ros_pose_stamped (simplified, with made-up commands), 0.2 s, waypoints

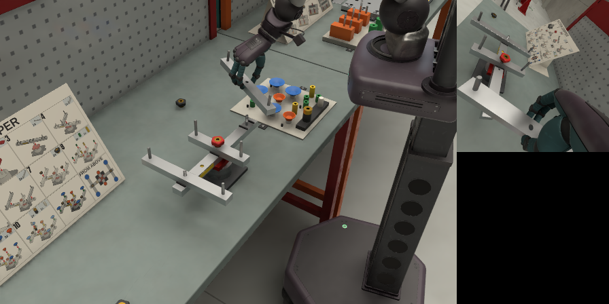R 437 73 177, 11 -3 -99, 64 77 5, 25, tips 15 27 124, 24 66 125, 6 66 125, -10 43 56, -22 41 51. Base. Camera 81 1179 909, 27 -71 -65, -94 -35 0
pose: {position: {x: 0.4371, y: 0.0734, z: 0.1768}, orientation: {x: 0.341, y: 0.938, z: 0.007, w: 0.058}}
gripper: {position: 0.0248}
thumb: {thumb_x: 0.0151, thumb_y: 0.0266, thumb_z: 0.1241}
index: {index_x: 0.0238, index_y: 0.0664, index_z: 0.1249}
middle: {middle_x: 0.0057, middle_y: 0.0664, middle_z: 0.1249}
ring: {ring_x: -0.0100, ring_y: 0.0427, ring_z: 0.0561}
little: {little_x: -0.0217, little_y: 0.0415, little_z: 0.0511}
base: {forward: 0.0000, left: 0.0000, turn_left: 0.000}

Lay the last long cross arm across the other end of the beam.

pose: {position: {x: 0.4140, y: 0.1390, z: 0.1701}, orientation: {x: 0.159, y: 0.987, z: -0.004, w: 0.015}}
gripper: {position: 0.0102}
thumb: {thumb_x: 0.0169, thumb_y: 0.0467, thumb_z: 0.1182}
index: {index_x: 0.0226, index_y: 0.0566, index_z: 0.1220}
middle: {middle_x: 0.0054, middle_y: 0.0568, middle_z: 0.1213}
ring: {ring_x: -0.0101, ring_y: 0.0430, ring_z: 0.0559}
little: {little_x: -0.0210, little_y: 0.0407, little_z: 0.0519}
base: {forward: 0.0000, left: 0.0002, turn_left: 0.000}
